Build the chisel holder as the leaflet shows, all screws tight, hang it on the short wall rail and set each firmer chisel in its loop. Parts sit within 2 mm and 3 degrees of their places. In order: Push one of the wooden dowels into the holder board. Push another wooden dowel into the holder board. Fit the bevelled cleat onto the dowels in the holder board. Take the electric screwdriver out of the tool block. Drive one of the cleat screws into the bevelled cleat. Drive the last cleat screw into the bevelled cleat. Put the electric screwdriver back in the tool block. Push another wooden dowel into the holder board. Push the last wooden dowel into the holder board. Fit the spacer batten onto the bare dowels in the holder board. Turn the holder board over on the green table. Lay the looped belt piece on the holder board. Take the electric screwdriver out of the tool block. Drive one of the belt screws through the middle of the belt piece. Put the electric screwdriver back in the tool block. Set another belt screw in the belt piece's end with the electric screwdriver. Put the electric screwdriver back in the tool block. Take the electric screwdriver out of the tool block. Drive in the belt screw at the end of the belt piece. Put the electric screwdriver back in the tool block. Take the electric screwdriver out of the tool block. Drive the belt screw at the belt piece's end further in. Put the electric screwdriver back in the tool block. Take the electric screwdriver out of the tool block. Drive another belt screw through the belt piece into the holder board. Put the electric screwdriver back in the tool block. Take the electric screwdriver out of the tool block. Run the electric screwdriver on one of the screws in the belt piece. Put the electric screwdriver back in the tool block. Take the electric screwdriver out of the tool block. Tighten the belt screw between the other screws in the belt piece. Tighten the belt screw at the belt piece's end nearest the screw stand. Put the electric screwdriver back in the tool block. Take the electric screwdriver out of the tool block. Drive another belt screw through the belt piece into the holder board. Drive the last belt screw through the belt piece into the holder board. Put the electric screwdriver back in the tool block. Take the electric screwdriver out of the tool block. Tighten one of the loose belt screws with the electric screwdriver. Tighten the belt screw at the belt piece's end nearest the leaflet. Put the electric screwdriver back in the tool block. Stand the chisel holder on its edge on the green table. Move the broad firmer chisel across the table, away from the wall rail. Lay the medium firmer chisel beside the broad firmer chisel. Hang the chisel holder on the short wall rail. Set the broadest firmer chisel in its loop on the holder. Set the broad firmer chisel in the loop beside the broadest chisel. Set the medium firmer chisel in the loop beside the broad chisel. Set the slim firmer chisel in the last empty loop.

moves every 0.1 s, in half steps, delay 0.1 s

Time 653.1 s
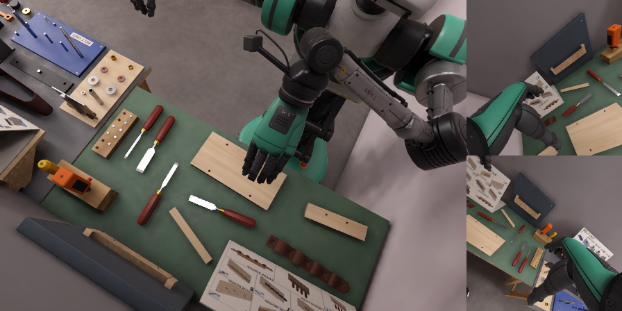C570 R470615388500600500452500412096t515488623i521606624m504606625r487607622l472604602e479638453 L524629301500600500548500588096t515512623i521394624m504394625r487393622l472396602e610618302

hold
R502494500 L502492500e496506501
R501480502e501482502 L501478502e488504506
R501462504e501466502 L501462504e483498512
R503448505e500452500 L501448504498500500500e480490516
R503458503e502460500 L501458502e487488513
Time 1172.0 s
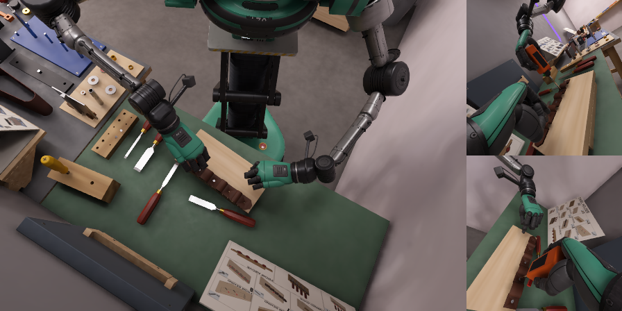C570 R486678314504600499571496430036t515519624i520569626m504569626r487563621l473564609e404623387 L525700306450587499587550501000t521456581i518452625m506456574r490460566l478461560e621663369

R501508504 L493556550501500486500
R499510504 L491554547499500485500
R499514504504498499500t498539486r501497500 L493542531
R499518504 L497528512
R499522506 L500518502
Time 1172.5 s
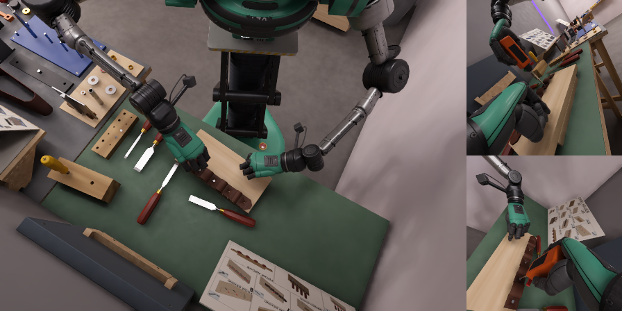C570 R486679314504600499571496430035t517519624i520569626m504568625r487562621l473564609e404623387 L524712316459591499591541501000t521456581i518452625m506456574r490460566l478461560e622665373

R499526506504500501500 L500514502502500500500
R495528505t505540485i500476491m500486495r501494498
R495532503t508540484i500472490m500480494r501495498l500495500
Rt509539485r501496499
R496532501
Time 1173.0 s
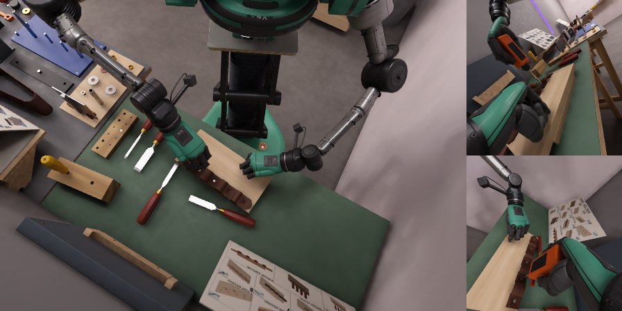C570 R487679315504600498572496430031t511524622i522568626m505571627r487556620l472561609e404623387 L524714317458591499591542501000t521456581i518452625m506456574r490460566l478461560e622666374

R496534501t508540485i498471490m500478493r501498500l500498500
R498532501t508540484i498470489r501498499l500498500 L499506498500500498500
R498524501t508541484i497469489m499477492r501498499l500497500
R498514500504500499500t508542483i497468488m499476491r500498499l500497500 L499504498
R499504498502500499500i498467488m500475491l500497500 L499496498
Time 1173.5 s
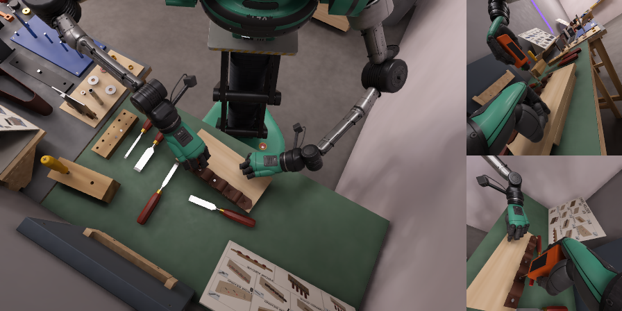C570 R486679315503600499572497430030t511524623i523568627m504571628r488552620l472557609e404623387 L524714317459591499591541502000t521456581i518452624m506456574r490460566l478461560e622666374

R499498496t508543482l500497500 L499484494
R499492498i497467487m500474490r501499500 L503460476501500506500
R498486500m500476490 L509442459499500512500
R500486500 L511434451499500514500e494486480
Rt506545481m502477491 L509438451499500514500e493486478
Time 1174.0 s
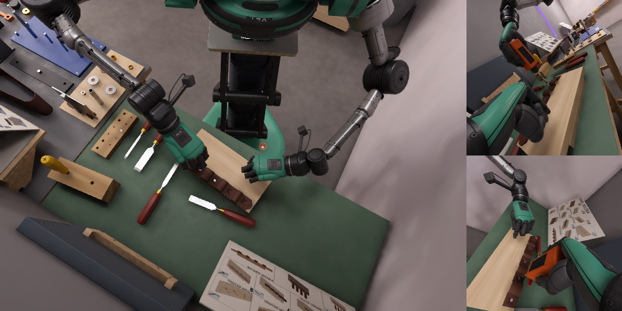C570 R486677314504600499572497430030t513523624i521567628m503568629r488549619l472553609e404623387 L525706311455589500589545502000t521456581i518452625m506456574r490460566l478461560e622665372

L505460468500500510500
hold
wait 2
Rt505546481m501475490r500501501
hold
hold
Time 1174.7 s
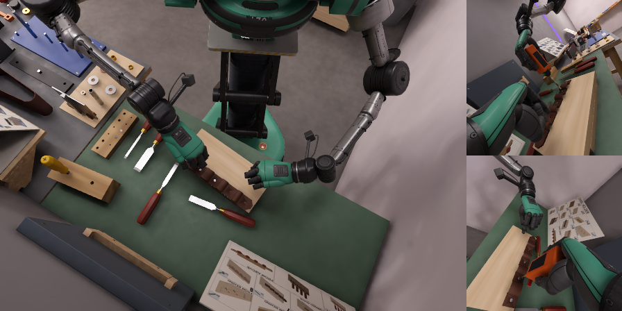C570 R486676314504600499572497430033t513521624i521568628m503570630r488549620l472553609e404623387 L526699306450586499586550501000t521456581i518452625m506456574r490460566l478461560e621663369

hold
R480466497t504547480
R456440494
R423448486
R401476483
R388492480t503548480
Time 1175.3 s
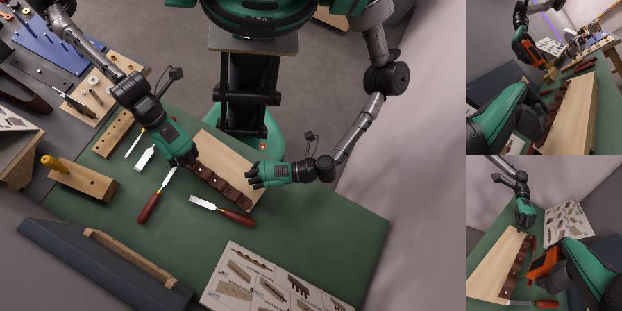C570 R478668312504600499572497430034t513520624i521569628m503570630r488549620l472553609e402620392 L526699306450586499586550501000t521456581i518452625m506456574r490460566l478461560e621663369

R386492480
R386492478
R388492478500500502500
R390494479
R390492481
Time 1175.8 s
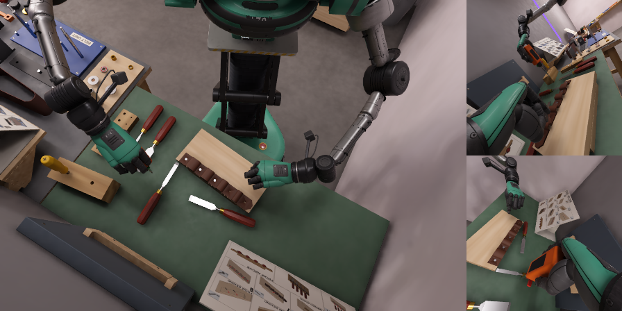C570 R448667307504600499572497430035t512519624i521569628m503570630r488550620l472553609e399617401 L526699306450586499586550501000t521456581i518452625m506456574r490460566l478461560e621663369

R390492481t502548480i499465486r500501501
R388492480
R390492481
R393496482e503498476
R413508484
